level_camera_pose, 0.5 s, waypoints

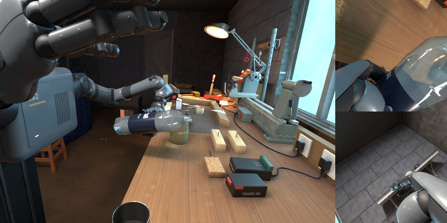R -53 -35 222, 81 -15 57, 46 -44 -77, 96, tips 17 -13 122, 29 106 124, 6 107 125, -18 107 121. L -66 251 718, -45 0 -89, -16 -98 8, 80, tips 13 -3 124, 28 -100 125, 6 -98 125, -17 -99 121. Camera 428, 1 27 96, 100 -4 0
R487491306581485557546456423096t500500500i500500500m500500500r500500500 L483563430455500411484402508080t500500500i500500500m500500500r500500500

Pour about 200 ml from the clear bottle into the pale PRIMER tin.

L478562457482498402485401505065t504474499i499514503m500512500r500504501
